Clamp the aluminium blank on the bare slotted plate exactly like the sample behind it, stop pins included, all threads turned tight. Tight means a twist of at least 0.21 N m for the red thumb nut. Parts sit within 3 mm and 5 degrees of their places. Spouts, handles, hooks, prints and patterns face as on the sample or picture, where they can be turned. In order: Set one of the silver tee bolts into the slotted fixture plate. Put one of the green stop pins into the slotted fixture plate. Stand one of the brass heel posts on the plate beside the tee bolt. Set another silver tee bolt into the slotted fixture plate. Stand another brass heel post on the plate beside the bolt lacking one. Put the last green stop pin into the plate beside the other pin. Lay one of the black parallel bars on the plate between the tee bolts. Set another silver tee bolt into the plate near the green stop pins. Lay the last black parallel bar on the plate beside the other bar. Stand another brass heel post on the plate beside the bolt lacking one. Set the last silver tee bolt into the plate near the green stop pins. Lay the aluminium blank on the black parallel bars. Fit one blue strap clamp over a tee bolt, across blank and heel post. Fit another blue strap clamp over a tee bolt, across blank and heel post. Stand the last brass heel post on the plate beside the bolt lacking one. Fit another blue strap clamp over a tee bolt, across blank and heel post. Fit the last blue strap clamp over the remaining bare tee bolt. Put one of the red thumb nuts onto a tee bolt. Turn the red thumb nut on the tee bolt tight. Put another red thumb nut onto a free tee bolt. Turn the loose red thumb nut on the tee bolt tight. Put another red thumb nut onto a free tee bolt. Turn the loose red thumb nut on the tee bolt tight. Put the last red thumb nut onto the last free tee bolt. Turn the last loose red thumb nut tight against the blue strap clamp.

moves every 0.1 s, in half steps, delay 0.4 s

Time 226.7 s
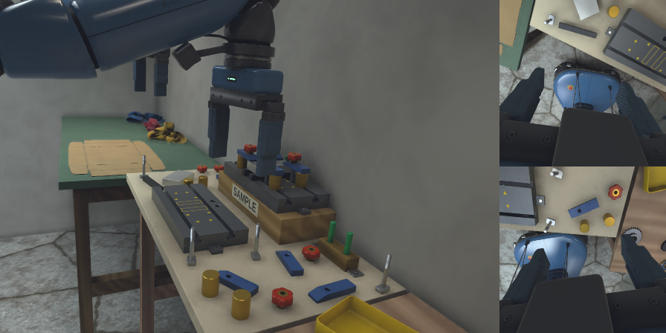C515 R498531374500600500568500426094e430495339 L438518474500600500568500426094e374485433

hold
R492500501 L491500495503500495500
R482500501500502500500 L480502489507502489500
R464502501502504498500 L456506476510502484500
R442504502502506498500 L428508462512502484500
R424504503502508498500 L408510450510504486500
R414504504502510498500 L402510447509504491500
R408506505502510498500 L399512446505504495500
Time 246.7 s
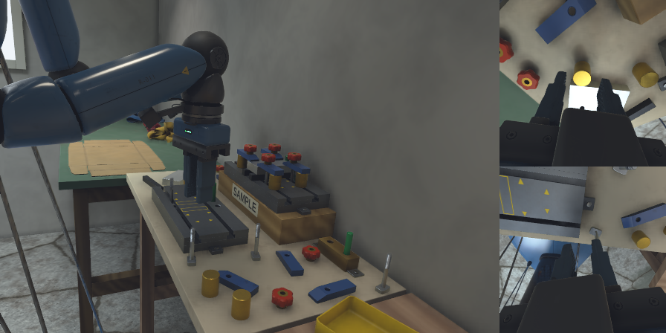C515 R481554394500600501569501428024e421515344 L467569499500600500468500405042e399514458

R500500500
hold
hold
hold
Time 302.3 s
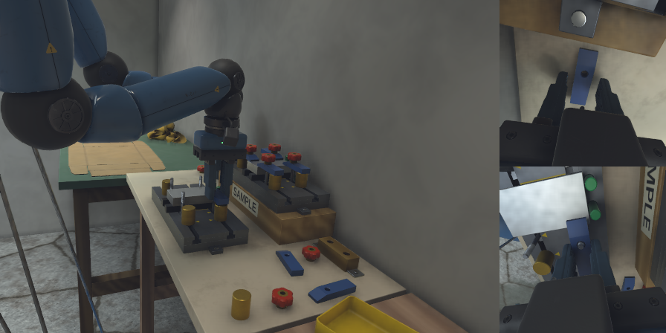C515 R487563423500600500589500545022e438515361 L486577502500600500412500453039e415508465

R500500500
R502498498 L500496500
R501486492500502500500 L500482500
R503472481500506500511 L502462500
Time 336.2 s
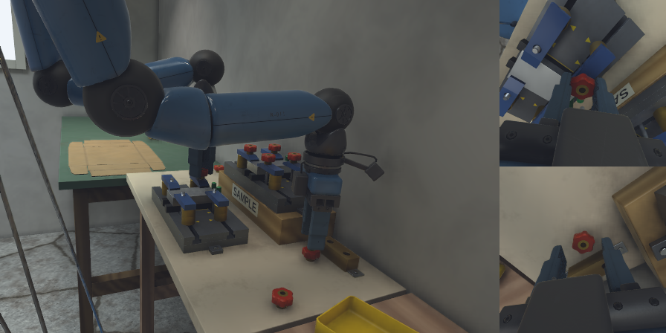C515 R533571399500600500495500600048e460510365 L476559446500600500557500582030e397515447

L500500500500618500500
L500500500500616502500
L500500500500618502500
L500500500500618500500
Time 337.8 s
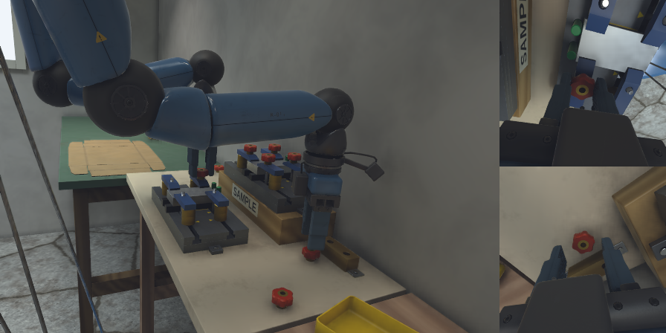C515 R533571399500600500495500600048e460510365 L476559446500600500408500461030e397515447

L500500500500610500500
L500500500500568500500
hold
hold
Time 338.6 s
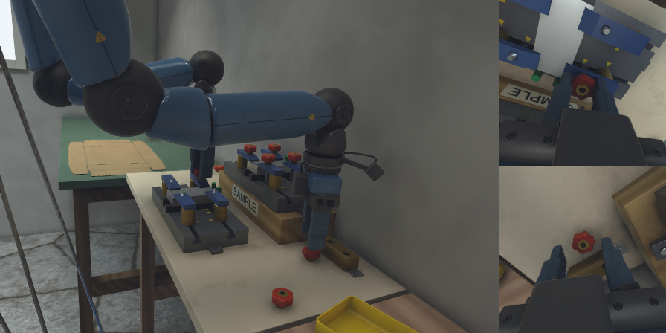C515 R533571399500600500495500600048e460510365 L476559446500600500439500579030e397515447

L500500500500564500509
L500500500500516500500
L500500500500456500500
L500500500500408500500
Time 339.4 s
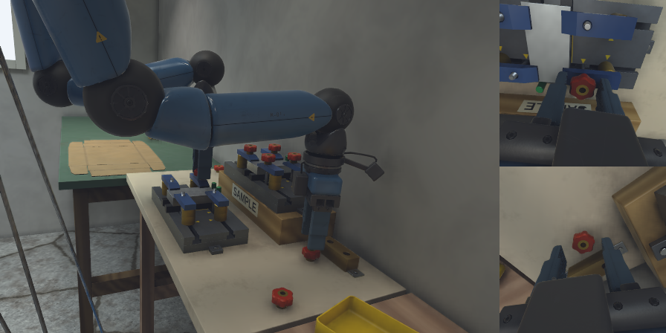C515 R533571399500600500495500600048e460510365 L476559446500600500455500589039e397515447

L500500500502384500500
L500500500502384500500
L500500500500386500500
L500500500500386500500
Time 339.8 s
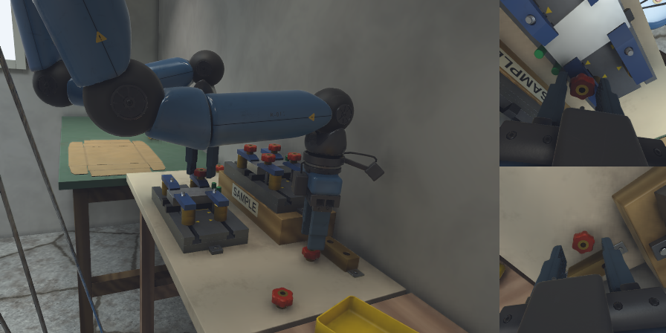C515 R533571399500600500495500600048e460510365 L476559446500600500403500524039e397515447

L500498500500386500500
L500498498500384500500
L500500500500384500500
L500500500500386500500
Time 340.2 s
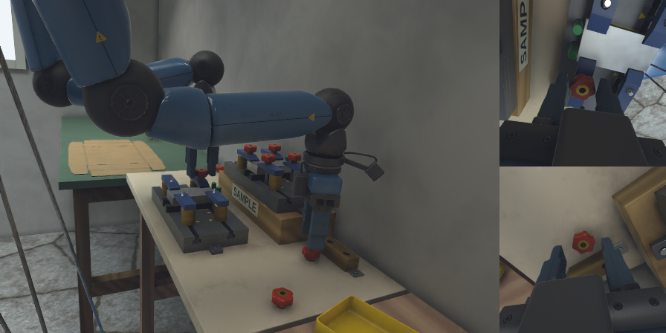C515 R533571399500600500495500600048e460510365 L476559446500600500414500449039e397515447

L500500500500386500500
L498500500500384500500
L498500500500384500500
L500498500500386500500
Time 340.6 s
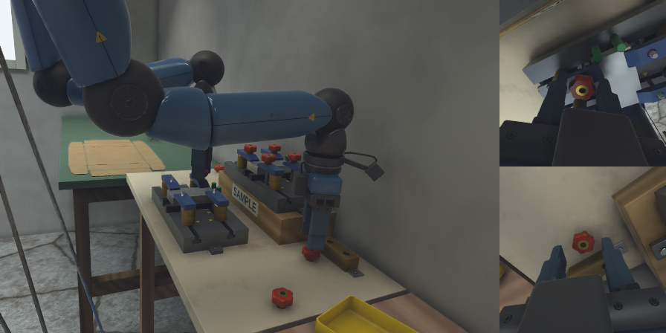C515 R533571399500600500495500600048e460510365 L476559446500600500495500400039e397515447

L500498500500386500500
L500500500502386500500
L500500500502384500500
L500500498500384498500
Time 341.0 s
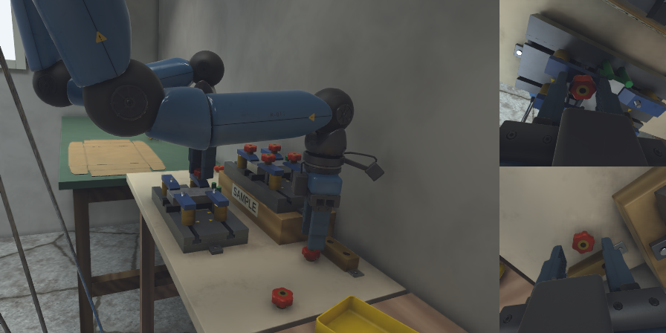C515 R533571399500600500495500600048e460510365 L475559446500600500566500425039e397515447

L500500500500386498500
L500500500500386500500
L500498500500384500500
L500498500500394500494
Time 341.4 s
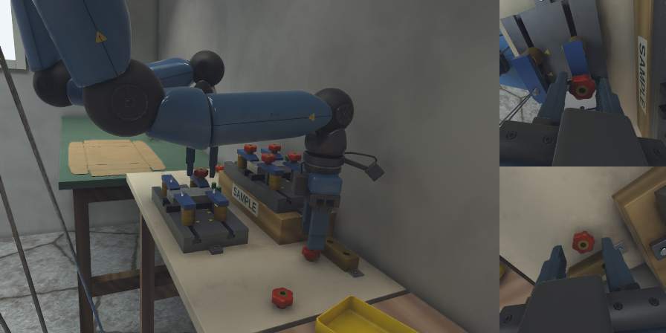C515 R533571399500600500495500600048e460510365 L476559446500600500599500514039e397515447

L498500500500434500500
L498500500500472500500
L500500500500480500500
L500498500500474500494
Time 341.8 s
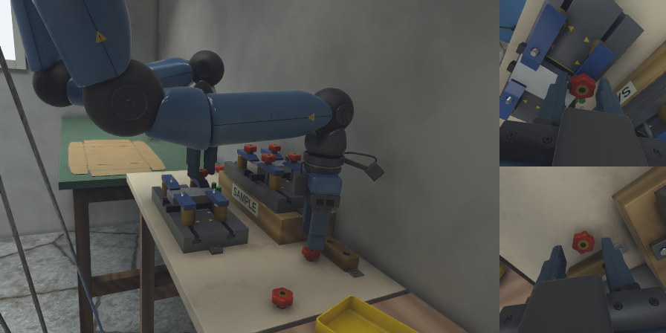C515 R533571399500600500495500600048e460510365 L476559446500600500553500585039e397515447

L500496500500482500500
L500492500500502500494
L500492500500550500500
L500494498500596500500
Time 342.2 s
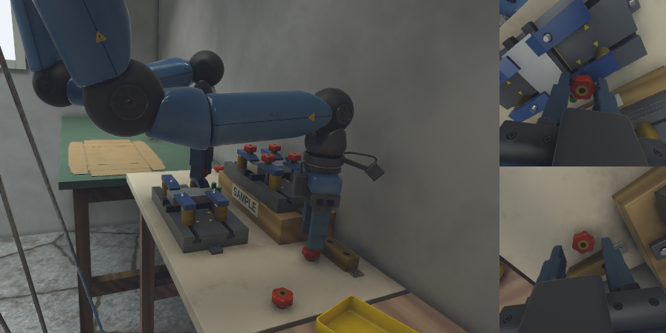C515 R533571399500600500495500600048e460510365 L475559446500600500528500596031e397515447

L500494498500614500500
L500494498500616500500
L500494500498618500500
L500494500498618500500
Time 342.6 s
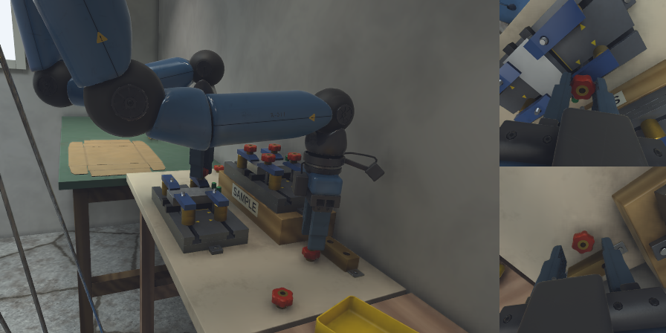C515 R533571399500600500495500600048e460510365 L475559446500600500548500588030e397515447

L500494498500616500500
L500494498500616500500
L500494498500618500500
L500494500500618500500
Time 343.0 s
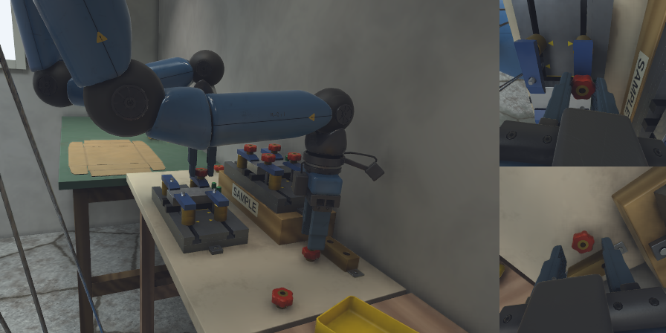C515 R533571399500600500495500600048e460510365 L475559446500600500596500529030e397515447

L500494500500618500500
L500494500500618500500
L500494500500618500500
L500494500500618500500
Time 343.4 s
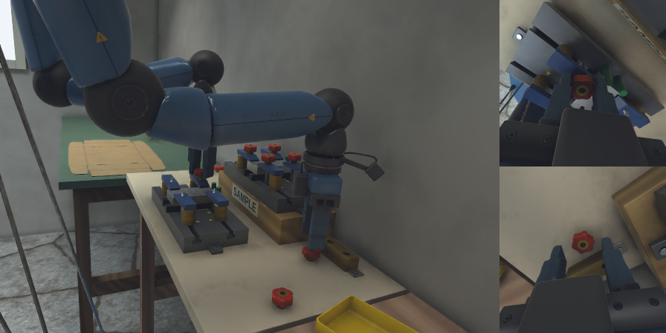C515 R533571399500600500495500600048e460510365 L476559446500600500576500435030e397515447

L500494500500618500500
L498494500500618500500
L498494500500616500500
L500494500500616500500
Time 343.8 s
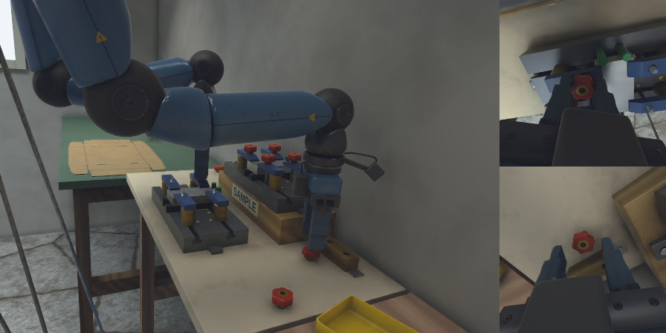C515 R533571399500600500495500600048e460510365 L476559446500600500496500400030e397515447

L500494500500618500500
L500494500500618500500
L500494500502618500500
L500494500500618500500
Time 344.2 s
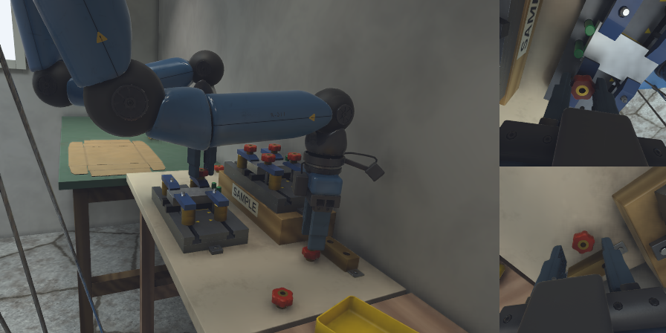C515 R533571399500600500495500600048e460510365 L476559446500600500420500440030e397515447

L500494500500618498500
L498494500500618498500
L500494500500618500500
L500494500500608500510
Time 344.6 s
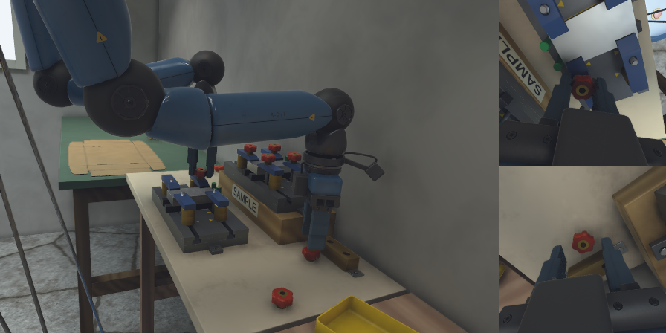C515 R533571399500600500495500600048e460510365 L476559446500600500403500526030e397515447

L500494498500568500509
L500494498500518500500
L500494500500456500500
L498498500500406500500
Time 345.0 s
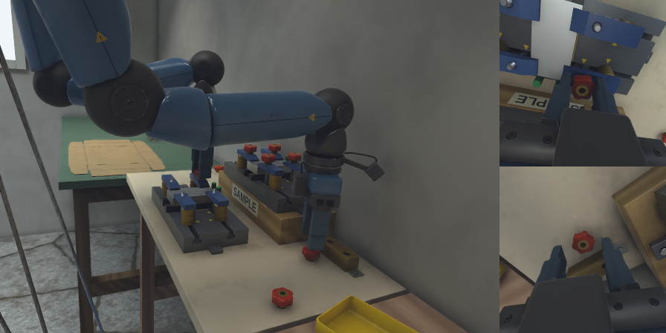C515 R533571399500600500495500600048e460510365 L476559446500600500459500591030e397515447

L498502500500386500500
L498504500500382500500
L498502500500382500500
L498502500500382500500
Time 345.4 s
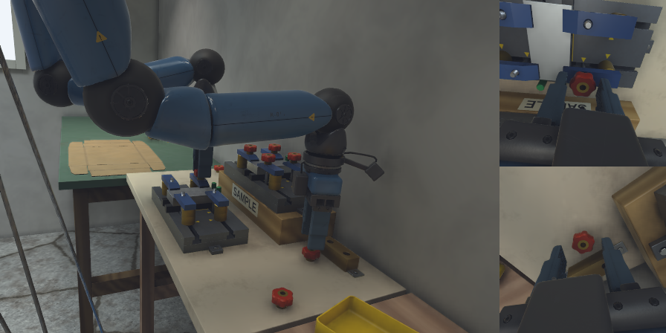C515 R533571399500600500495500600048e460510365 L476558446500600500455500589039e397515447

L500502498500384500500
L500502498500384500500
L500500500500382500500
L498500500500390500494
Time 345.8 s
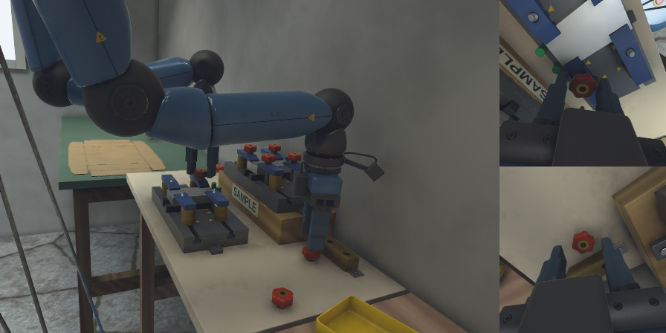C515 R533571399500600500495500600048e460510365 L476559446500600500405500531039e397515447

L500500500500432500500
L500500500500472500500
L500500500500480500494
L500498500500474500500
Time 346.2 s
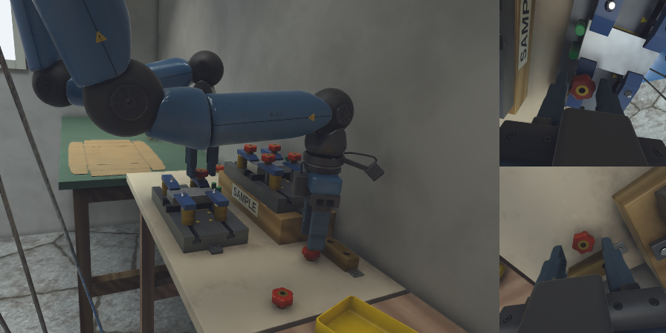C515 R533571399500600500495500600048e460510365 L476559446500600500423500437039e397515447

L500496500500482500500
L500492500
L500492500500500500494
hold
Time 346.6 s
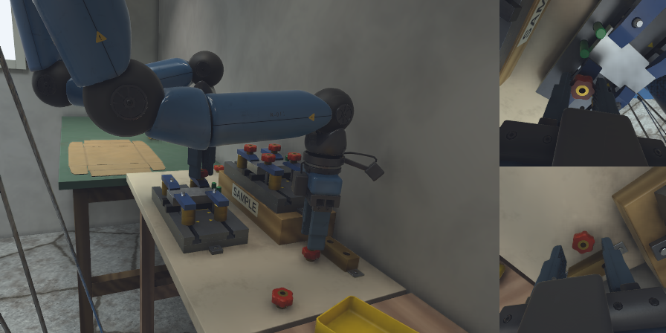C515 R533571399500600500495500600048e460510365 L475559446500600500444500417031e397515447

hold
L500494500500550500500
L500494500500600500500
L500494500500616500500
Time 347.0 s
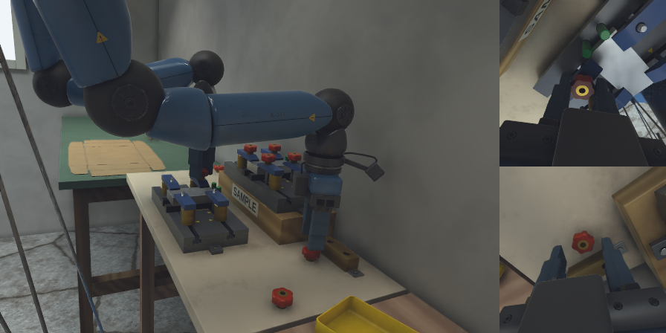C515 R533571399500600500495500600048e460510365 L476559446500600500448500414031e397515447

L500494500500618500500
L500494500500618500500
L500494500500616500500
L500494500500618500500
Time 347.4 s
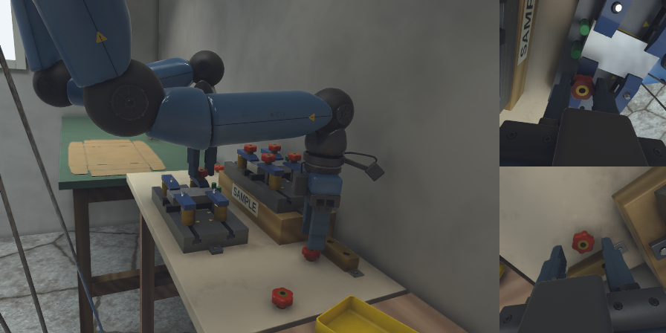C515 R533571399500600500495500600048e460510365 L476559446500600500421500439031e397515447

L500494500500618498500
L500494500500618498500
L500494500500612500500
L500494498500584500500
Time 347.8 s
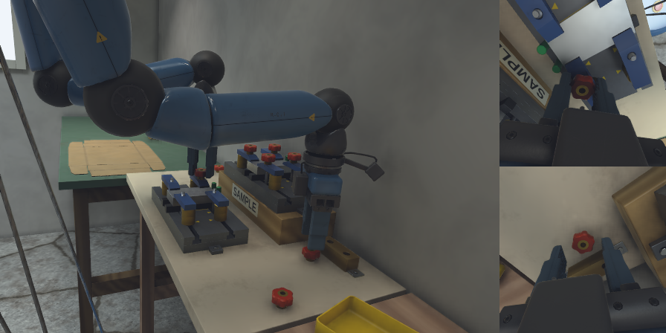C515 R533571399500600500495500600048e460510365 L476559446500600500406500535031e397515447

L500494498500552498510
L500494500500526498509
L500494500500500500500
L500494500500452500500
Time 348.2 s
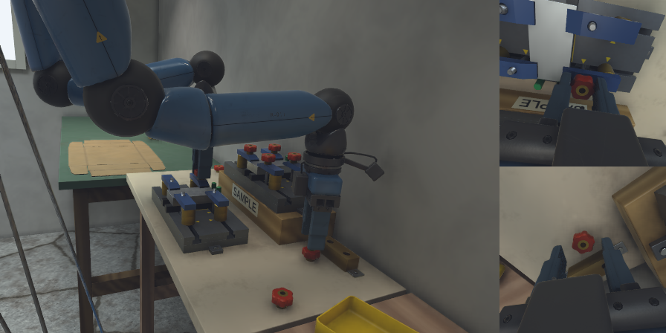C515 R533571399500600500495500600048e460510365 L476559446499600500464500593031e397515447

L498500498500408500500
L498502500500390500500
L498502500500386500500
L498500500500384500500
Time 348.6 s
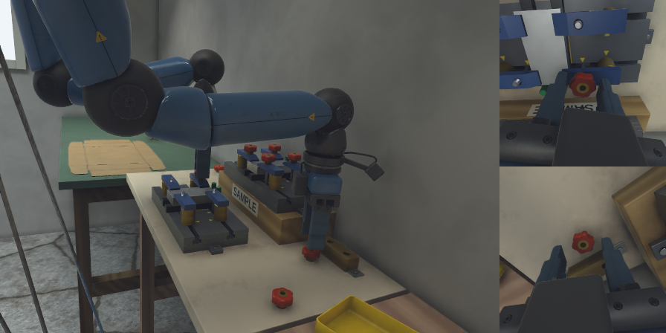C515 R533571399500600500495500600048e460510365 L476558446500600500473500596040e397515447

L498500500500384500500
L500500500500386502500
L500500500500386502500
L500500500500384500500
